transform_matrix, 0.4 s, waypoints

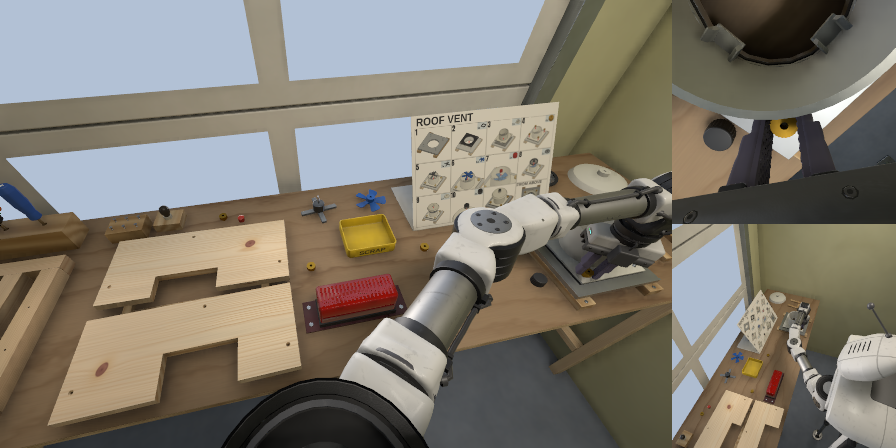R 565 -606 62, 0 0 -100, -50 -87 0, 21. Base. Camera 250 -7 607, 68 -6 -73, -9 -100 0
matrix: 0.866 -0.499 0.003 0.565 -0.499 -0.866 -0.003 -0.606 0.004 0.001 -1.000 0.062; gripper: 0.021
base: 0.000 0.000 0.000

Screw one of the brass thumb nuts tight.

matrix: 0.525 -0.851 0.002 0.565 -0.851 -0.525 -0.004 -0.606 0.005 0.001 -1.000 0.061; gripper: 0.036
